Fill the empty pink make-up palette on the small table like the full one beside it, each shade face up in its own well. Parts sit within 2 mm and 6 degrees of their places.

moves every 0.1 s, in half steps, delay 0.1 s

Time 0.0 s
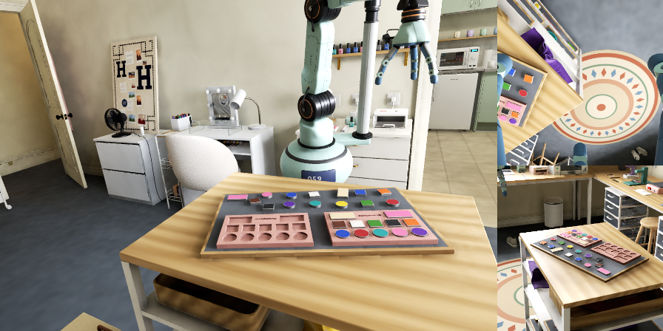C518 R612521481500600499599499487142t500418647i571541647m429541647e568460556

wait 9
R500502498t500501500i499500500m501500500
R494508489t500512500i490494500m510494500
R486516476502498500500
R473528453502496500500t500511499i491495499m509495499
R462540435500494500500t500507499i491495499m509495499
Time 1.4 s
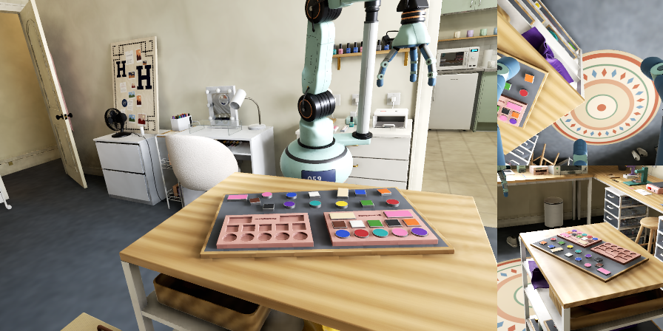C518 R611523478501600500599499488129t500428647i563536647m437536647e568460554

R456548423500492500500t500506500i490495500m510495500
R456550422498492500500t500505500i490494500m510494500
R454552420498494500500t500506500i489494500m511494500
R454550422498494502500t500507500i490494500m510494500
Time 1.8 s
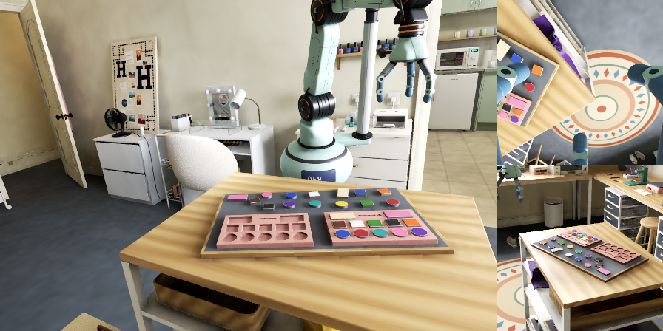C518 R601534460501600501600499494104t500437647i551529647m449529647e571465540

R454548422498492502500t500508500i490494500m510494500
R456550422498492500500t500508500i490494496m510494496
R456550422498494500500t500508500i490494493m510494493
R454550420498494500500t500509500i489494488m511494488
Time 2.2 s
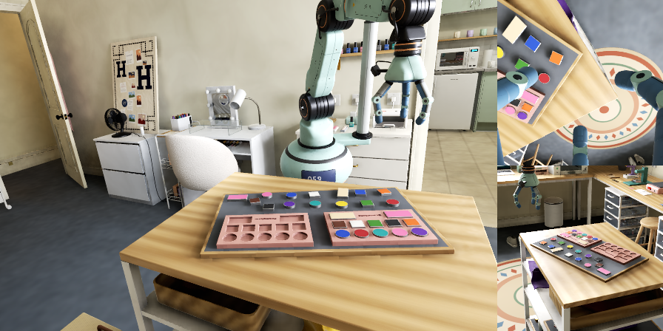C518 R593543445500600501600500498082t500445647i540523646m460523646e572471529

R456550423498494500500t500510499i489494489m511494489
R460546431498494500500t500512494i492495493m508495493
R470534446498494500500t500512490i497498497m503498497
R481520466t500512488i498498499m502498499
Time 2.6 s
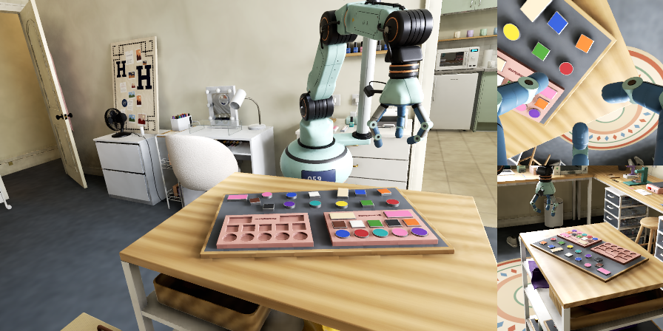C518 R583554429500600500600500503053t500457645i526516633m474516633e571482514

R492510485t500510493
Rt500503501i495497498m505497498
Rt500495504i499500500m501500500
Rt500499499
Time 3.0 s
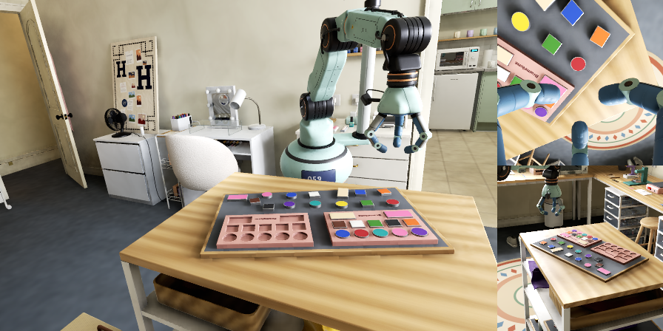C518 R581557424500600500600500504041t500470635i524514632m476514632e570486510

Rt500503495
Rt500505495
Rt500500498i499499499m501499499
Rt500502499i501500500m499500500
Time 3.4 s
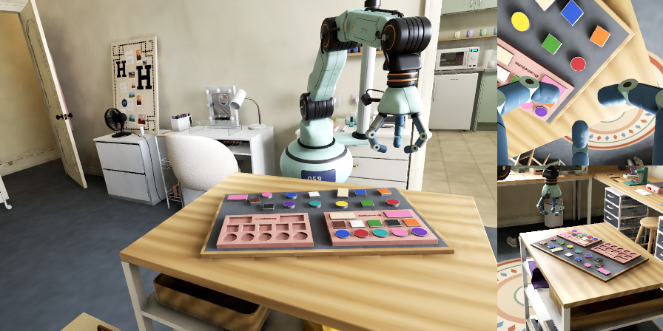C518 R581557424500600500600500504040t500471633i524514632m476514632e570486510

Rt500502500
Rt500502500
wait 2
R498500500
hold
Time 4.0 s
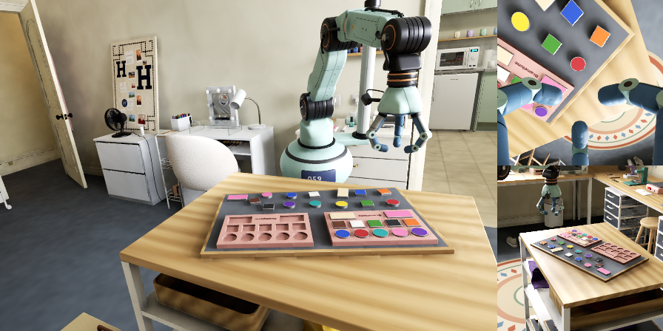C518 R581557424500600500600500504040t500472633i524514632m476514632e570486510

R496500501 B500500502
R496500499 B500500503
R494498499500502500500 B500500503
R492500499 B500500503
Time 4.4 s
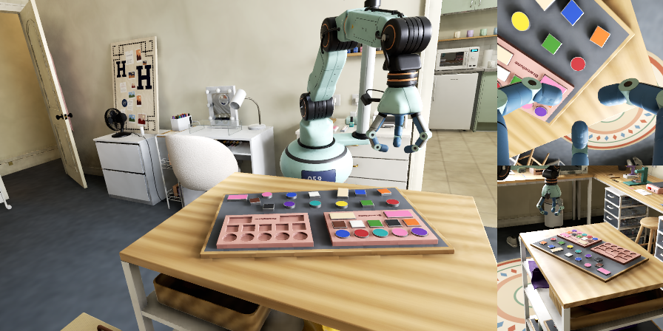C518 R581557424500600500600500505040t500472633i524514632m476514632e570486510

R490500499500502500500 B500500505
R488500500 B500500506
R488500498500502500500 B500500506
R486500498500504500500 B500500507
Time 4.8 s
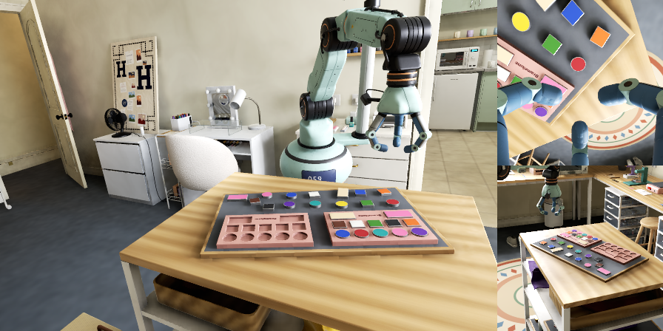C518 R581557424500600500600500505040t500472633i524514632m476514632e570486510

R484500498 B500500508
R484500498500504500500 B500500509
R482500499 B500500509
R480500499500504500500 B500500510
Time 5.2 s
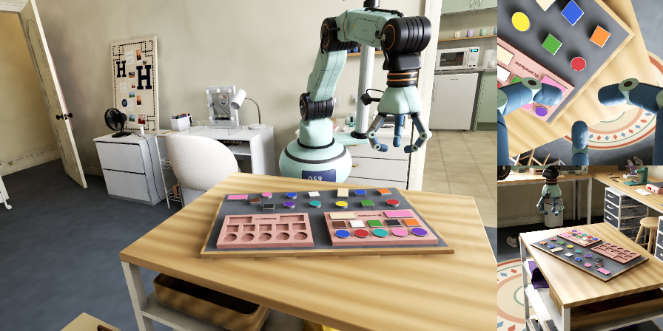C518 R581557424500600500600500504040t500472633i524514632m476514632e570486510

R478500499500504500500 B500500510
R477500497500504500500 B500500511
R475500498500506500500 B500500512
R473500498500506500500 B500500513
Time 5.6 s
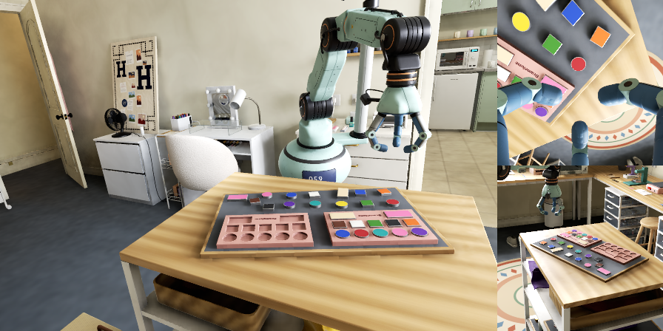C518 R581557424500600500600500505040t500472633i524514632m476514632e570486510

R473500498500506500500 B500500514
R471500498500506502500 B500500515
R469500496500506502500 B500500515
R469500496500506500500 B500500515
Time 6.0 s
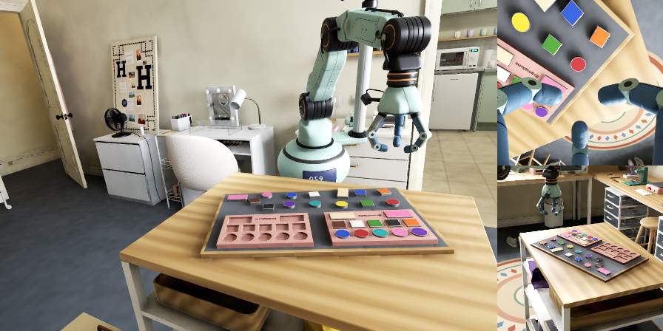C518 R581557424500600500600500504040t500472633i524514632m476514632e570486510

R469500496500506500500 B500500516
R465500497500506500500 B500500517
R465500497500506500500 B500500517
R463500497500508500500 B500500518
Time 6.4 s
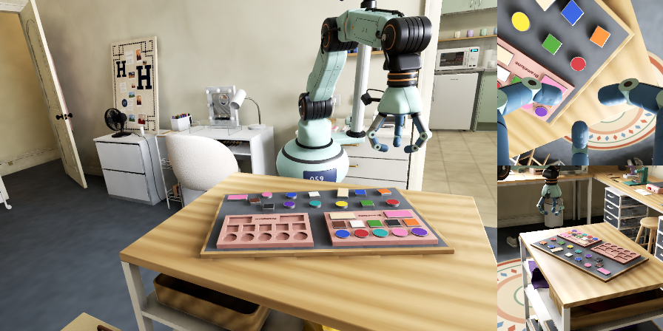C518 R581557424500600500600500505040t500472633i524514632m476514632e571486510

R463500497500508500500 B500500519
R463500497500508500500 B500500519
R461500498500508500500 B500500519
R459500498500508500500 B500500520
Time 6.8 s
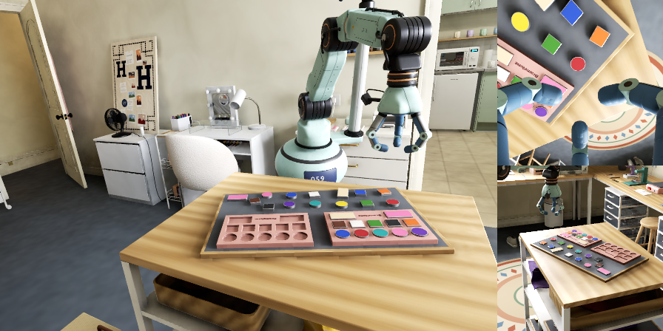C518 R581557424500600500600500504040t500472633i524514632m476514632e571486510

R459500496500508500500 B500500520
R457500496500508500500 B500500521
R457500496500508500500 B500500522
R457500496500508502500 B500500522
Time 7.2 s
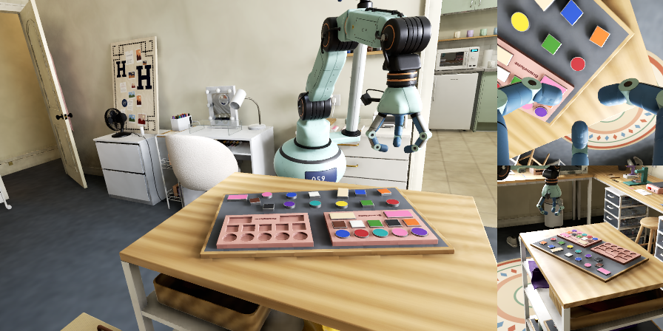C518 R581557424501600500600499504040t500472633i524514632m476514632e571486510

R455500496500508502500 B500500522
R455500496500508500500 B500500522
R453500497500510500500 B500500523
R453500497500510500500 B500500524
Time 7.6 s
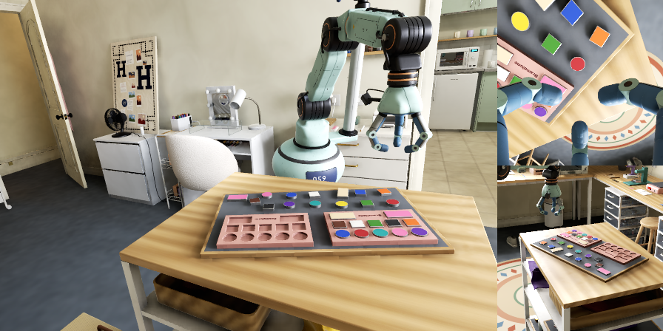C518 R581557424500600500600500505040t500472633i524514632m476514632e571486510

R453500497500510500500 B500500524
R451500495500510500500 B500500524
R451500495500510500500 B500500524
R451500497500510500500 B500500524
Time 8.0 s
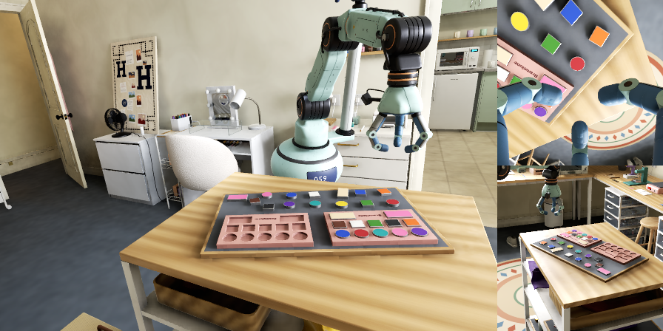C518 R581557424501600500600499504040t500472633i524514632m476514632e571486510

R453500497500508500500 B500500524
R451500495500510502500 B500500525
R449500495500510502500 B500500525
R449500495500510500500 B500500525
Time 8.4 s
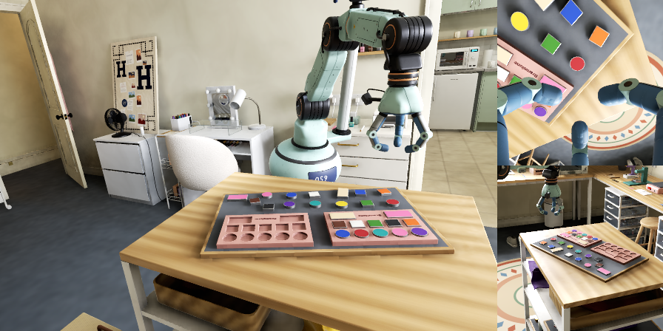C518 R581557424500600500600500505040t500472633i524514632m476514632e571486510

R449500497500510500500 B500500525
R451500497500510500500 B500500525
R449500495500510500500 B500500526
R449500495500510500500 B500500526
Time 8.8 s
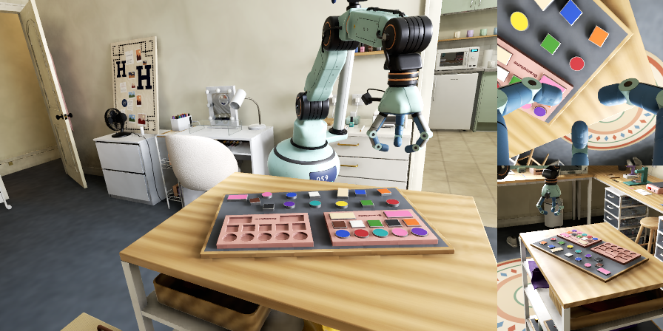C518 R581557424500600500600500505040t500472633i524514632m476514632e571486510

R449500495500510500500 B500500526
R449500497500510500500 B500500525
R449500495500510502500 B500500525
R451500495500510502500 B500500525
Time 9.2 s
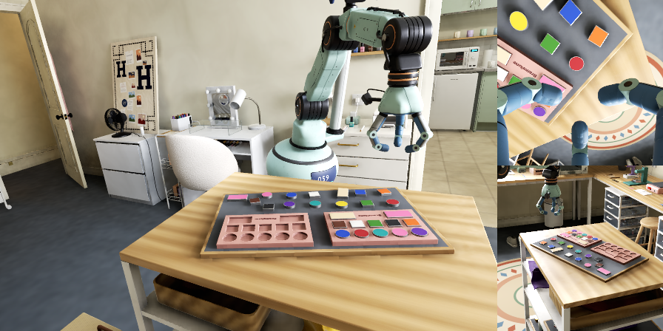C518 R581557424501600500600499505040t500472633i524514632m476514632e572486510

R449500495500510500500 B500500525
R449500497500510500500 B500500526
R449500495500510500500 B500500526
R451500495500510500500 B500500525
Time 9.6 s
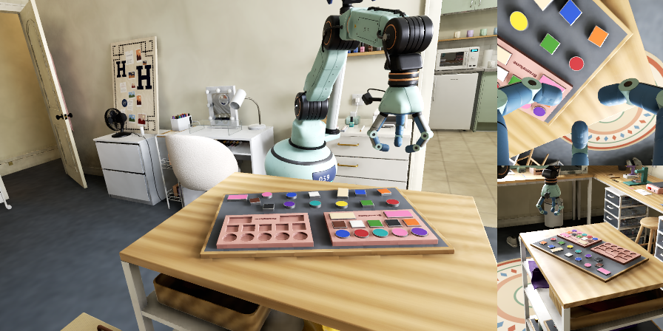C518 R582557424500600500600500505040t500472633i524514632m476514632e572486510

R451500495500510500500 B500500524
R451500497500510500500 B500500524
R451500497500510500500 B500500525
R453500495500508500500 B500500524
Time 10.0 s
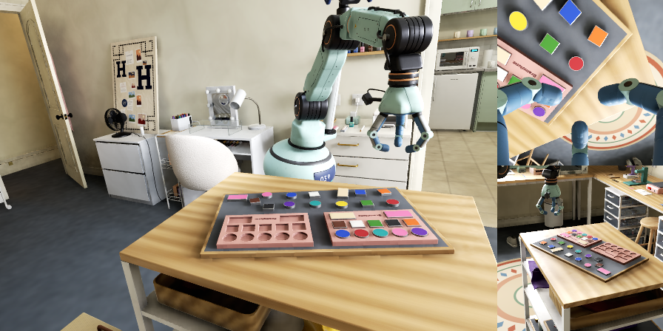C518 R582557424501600500600499505040t500472633i524514632m476514632e572486510

R451500495500508502500 B500500524
R453500497500510502500 B500500524
R455500496498510500500 B500500523
R455500496498508500500 B500500522
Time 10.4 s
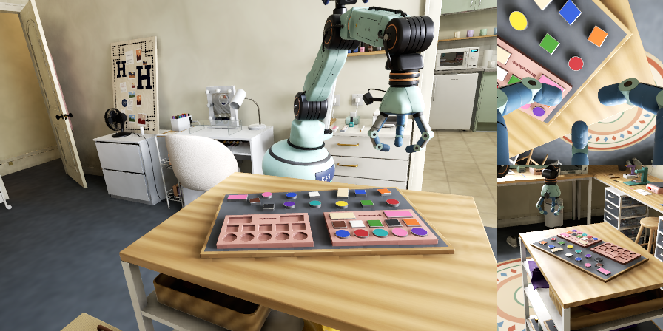C518 R582557424500600500600500505040t500472633i524514632m476514632e572485510

R453500497500508500500 B500500522
R457500496500510500500 B500500522
R457500494500510500500 B500500522
R457500496500508500500 B500500522
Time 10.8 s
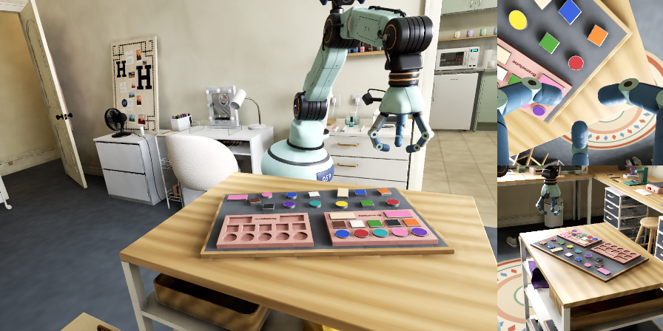C518 R582557424501600500600500505040t500472633i524514632m476514632e573485510

R459500496500508500500 B500500521
R459500496500508502500 B500500521
R461500496500508502500 B500500520
R461500498500508500500 B500500519
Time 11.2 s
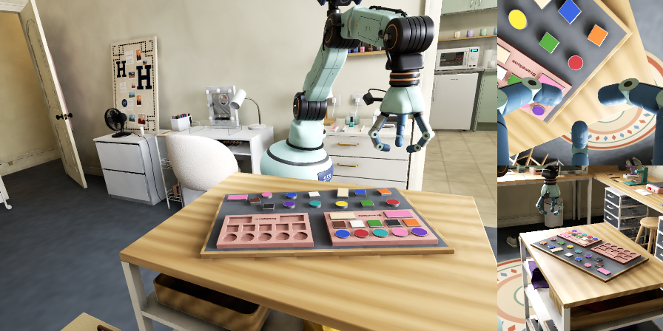C518 R582557424500600500600500506040t500472633i524514632m476514632e573485510

R461500498500508500500 B500500519
R463498497500506500500 B500500518
R465500497500506500500 B500500517
R467500497500506500500 B500500517
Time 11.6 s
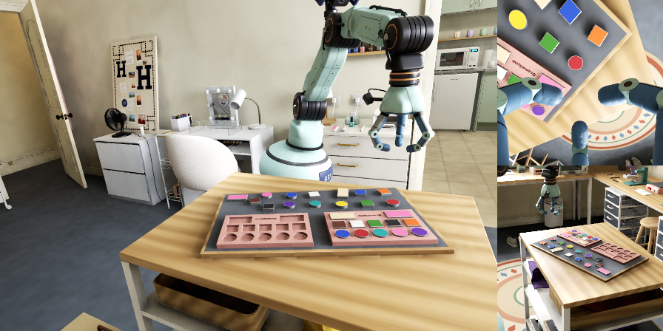C518 R582557424500600500600500506040t500472633i524514632m476514632e573484510

R467500497500508500500 B500500517
R469500496500506500500 B500500516
R469500496500506500500 B500500515
R471500498500506500500 B500500514
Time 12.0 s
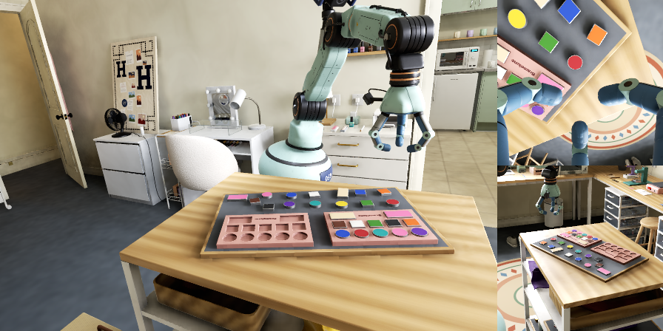C518 R582557424501600500600499506040t500472633i524514632m476514632e573484510

R471500498500506500500 B500500514
R473500498500506502500 B500500513
R475500498 B500500513
R477500497500504500500 B500500512
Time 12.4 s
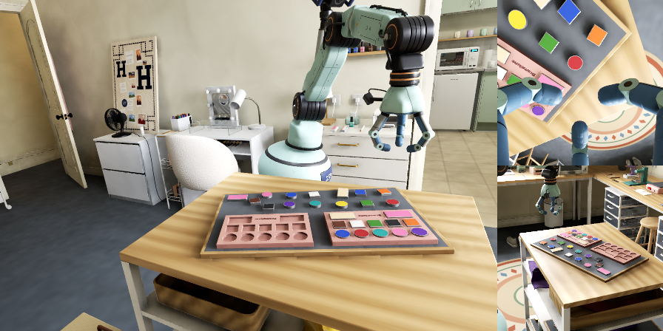C518 R582557424500600500600500505040t500472633i524514632m476514632e573484510

R477500497500506500500 B500500511
R477500497 B500500510
R482500499500504500500 B500500510
R484500498 B500500509
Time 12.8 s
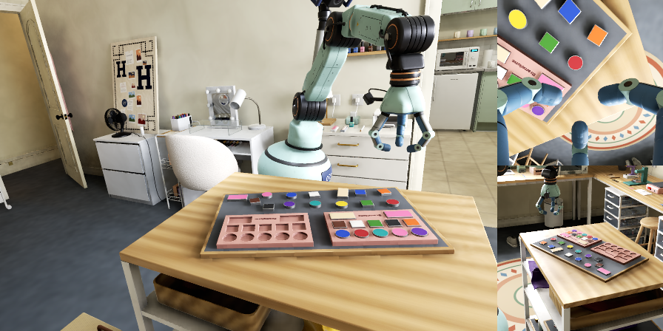C518 R582557424500600500600500506040t500472633i524514632m476514632e573484510

R484500498500504500500 B500500509
R484500498 B500500508
R486500498500502500500 B500500507
R490500497500502500500 B500500506
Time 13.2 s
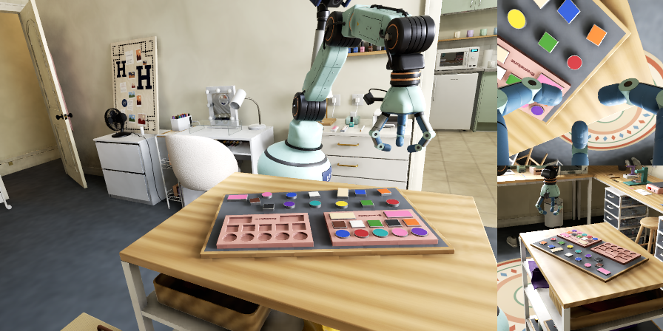C518 R583557424500600500600500506040t500472633i524514632m476514632e573484510

R492500499500502500500 B500500505
R492500499500502500500 B500500504
R492500499 B500500503
R494500499 B500500503
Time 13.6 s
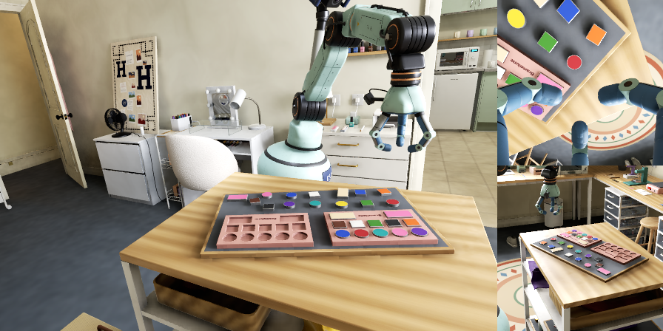C518 R583557424500600500600500506040t500472633i524514632m476514632e574484510

R496500501
R498500500 B500500501
R490500499500502500500
R484500502500504500500 B501499500
R491500505 B501497500
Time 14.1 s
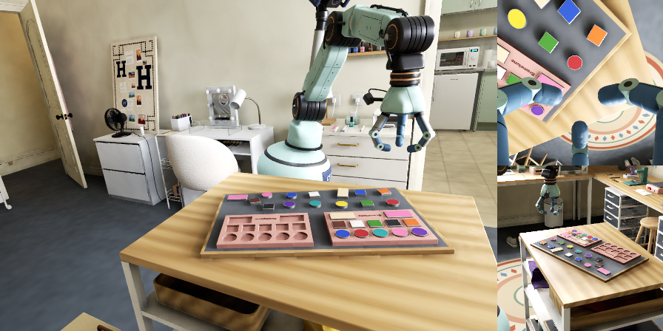C518 R582557424500600500600500506040t500472633i524514632m476514632e573484510

R499500510 B502495500
R500500516 B504492500
R501500520 B505490500
R501500522 B505489500
